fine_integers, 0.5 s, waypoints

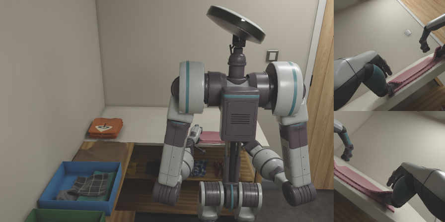R 601 -115 843, 78 22 -59, 56 16 81, 32, tips 21 31 153, 30 83 154, 6 83 154. L 577 109 840, 78 -20 -59, -57 15 -81, 31, tips 21 -32 153, 30 -83 154, 6 -84 155. Base. Camera -1224 227 1815, 91 5 -41, 5 -100 0
60097,-11515,84274,14405,19089,9711,3167,2138,3112,15331,2985,8308,15426,568,8330,15432,57737,10913,84046,-14614,18942,-9552,3127,2145,-3189,15302,2981,-8347,15442,590,-8364,15483,0,0,0

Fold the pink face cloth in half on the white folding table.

58899,-11574,84474,14380,19099,9722,2975,2135,3295,15341,2990,8288,15429,593,8377,15419,56938,10874,84246,-14745,18918,-9514,3398,2054,-2971,15347,2981,-8346,15468,592,-8412,15451,13,2,-1
